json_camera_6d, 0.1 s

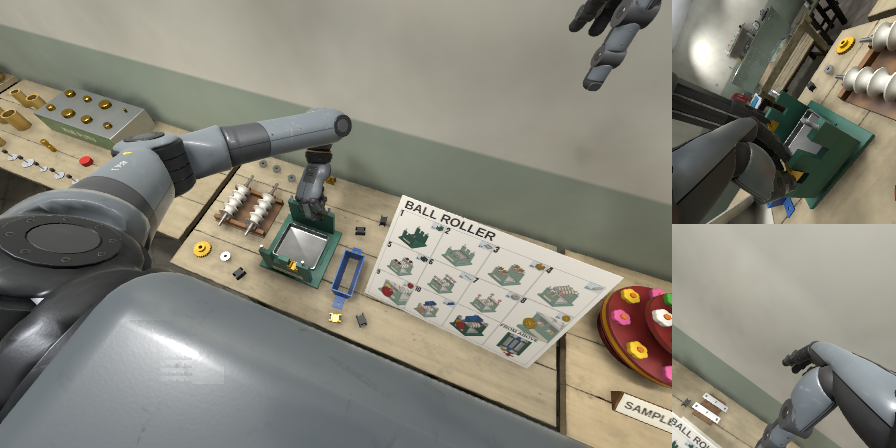R 288 -198 310, 0 49 87, 37 -81 46, 96, tips 17 -13 122, 29 106 123, 6 107 125, -18 107 121. L -49 -38 749, 26 61 74, 48 -75 45, 11, tips 17 -33 123, 25 -61 125, 6 -59 124, -14 -43 57. Base. Head 22 60. Camera 1549, 0 -50 -87
{"right": {"position": [0.288, -0.198, 0.310], "rotation": [-0.929, -0.322, 0.183, 0.370, -0.809, 0.457], "gripper": 0.096, "thumb": [0.017, -0.013, 0.122], "index": [0.029, 0.106, 0.123], "middle": [0.006, 0.107, 0.125], "ring": [-0.018, 0.107, 0.121]}, "left": {"position": [-0.049, -0.038, 0.749], "rotation": [-0.838, -0.237, 0.492, 0.478, -0.753, 0.451], "gripper": 0.011, "thumb": [0.017, -0.033, 0.123], "index": [0.025, -0.061, 0.125], "middle": [0.006, -0.059, 0.124], "ring": [-0.014, -0.043, 0.057]}, "base": [0.000, 0.000, 0.000], "head": [0.379, 1.051]}

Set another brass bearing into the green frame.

{"right": {"position": [0.288, -0.198, 0.310], "rotation": [-0.929, -0.321, 0.183, 0.370, -0.809, 0.457], "gripper": 0.096, "thumb": [0.017, -0.013, 0.122], "index": [0.029, 0.106, 0.124], "middle": [0.006, 0.107, 0.125], "ring": [-0.018, 0.107, 0.121]}, "left": {"position": [-0.049, -0.035, 0.753], "rotation": [-0.838, -0.238, 0.492, 0.479, -0.754, 0.450], "gripper": 0.000, "thumb": [0.019, -0.051, 0.116], "index": [0.024, -0.048, 0.120], "middle": [0.006, -0.052, 0.121], "ring": [-0.013, -0.043, 0.057]}, "base": [0.000, 0.000, 0.000], "head": [0.379, 1.050]}
